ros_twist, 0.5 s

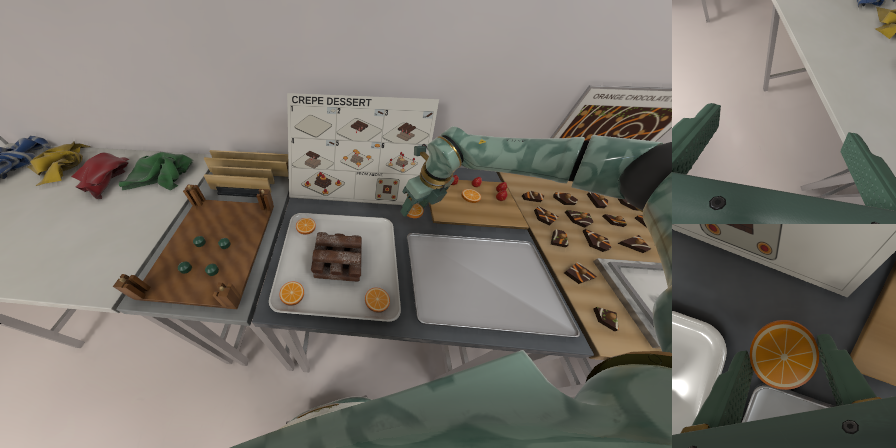R 525 -355 60, 18 4 -98, 22 -97 0, 55. L 240 641 372, 58 50 -65, 65 -76 -1, 102. Base. Head -15 50. Camera 127 -20 549, 62 -17 -77, -26 -97 0

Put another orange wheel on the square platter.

right_twist: {linear: {x: -0.036, y: 0.201, z: -0.037}, angular: {x: 0.00, y: -0.01, z: 0.38}}
right_gripper: {position: 0.054}
left_twist: {linear: {x: 0.000, y: 0.000, z: 0.000}, angular: {x: 0.00, y: 0.00, z: 0.00}}
left_gripper: {position: 0.102}
cmd_vel: {linear: {x: 0.000, y: 0.000}, angular: {z: 0.000}}
head: {pan: 0.00, tilt: 0.00}
